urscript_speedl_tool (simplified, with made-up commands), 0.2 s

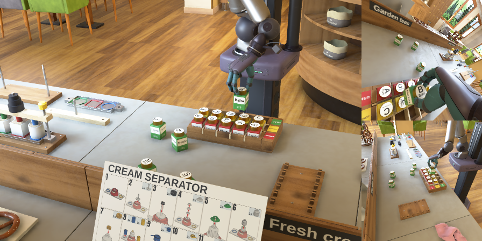R 191 680 1462, -1 100 0, -93 -1 -38, 30, tips 15 21 124, 24 66 125, 6 67 125, -10 43 56, -22 42 51. Base. Camera 881, -2 48 88, 100 5 0

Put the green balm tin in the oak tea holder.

speedl(in_tool([0.000, -0.219, 0.046, 0.01, -0.01, 0.03]), a=5)
rq_move(213)
set_thumb([0.000, 0.000, 0.000])
set_index([0.000, 0.000, 0.000])
set_middle([0.000, 0.000, 0.000])
set_ring([0.000, 0.000, 0.000])
set_little([0.000, 0.000, 0.000])
set_base([0.000, 0.000, 0.00])
